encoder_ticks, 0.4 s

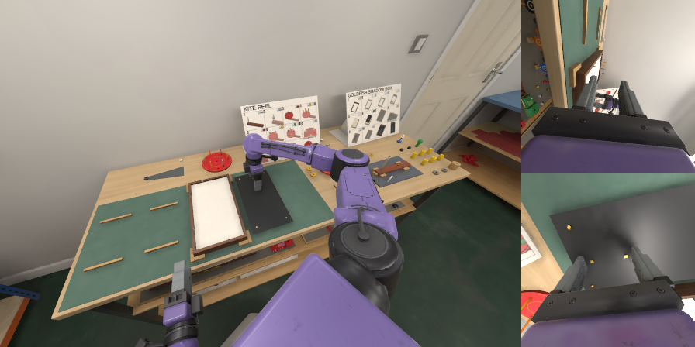R joints 70 66 102 87 -67 -100 -15, 528 -409 26, 0 1 -100, -92 40 0, 82. L joints 59 38 63 137 -78 101 157, 368 0 90, 90 -42 -8, 7 -3 100, 40. Torso joints 707. Base. Head -43 45. Camera 110 -55 623, 52 -48 -71, -68 -73 0
2843,2800,3212,3039,1291,907,1878,82,2719,2475,2769,3607,1157,3200,3837,40,707,0,0,2048,1558,2560

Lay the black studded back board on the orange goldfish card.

2827,2798,3227,3038,1283,908,1877,82,2719,2475,2769,3606,1157,3200,3838,40,707,0,0,2048,1559,2560
